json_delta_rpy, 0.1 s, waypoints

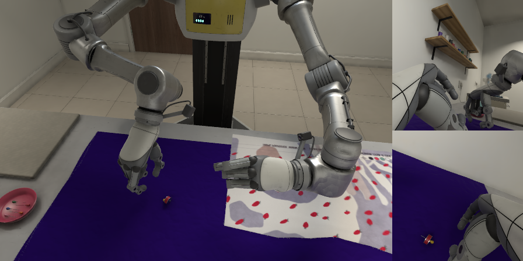R 760 -88 62, 5 11 -99, 92 -40 0, 19, tips 16 26 122, 17 75 123, 7 47 80, -11 43 71. L 753 76 136, -20 -90 -39, -62 42 -66, 17, tips 16 -27 122, 18 -74 123, 7 -47 80, -11 -44 71. Camera 1119 78 569, -74 -11 -67, -14 99 0

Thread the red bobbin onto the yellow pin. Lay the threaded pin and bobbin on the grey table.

{"right": {"position": {"x": -7.0, "y": -21.4, "z": 30.0}, "rotation": {"roll": -0.1, "pitch": 0.3, "yaw": 0.1}, "thumb": {"thumb_x": 0.5, "thumb_y": -0.1, "thumb_z": 0.0}, "index": {"index_x": -0.6, "index_y": -0.4, "index_z": 0.4}, "middle": {"middle_x": 0.0, "middle_y": 0.0, "middle_z": 0.1}, "ring": {"ring_x": 0.0, "ring_y": 0.4, "ring_z": -0.4}}, "left": {"position": {"x": 0.0, "y": -0.2, "z": 0.0}, "rotation": {"roll": 0.6, "pitch": -0.4, "yaw": -0.5}, "grip": 0.17, "thumb": {"thumb_x": -0.2, "thumb_y": 0.2, "thumb_z": 0.0}, "middle": {"middle_x": 0.0, "middle_y": 0.0, "middle_z": 0.1}, "ring": {"ring_x": 0.0, "ring_y": 0.2, "ring_z": -0.6}}}
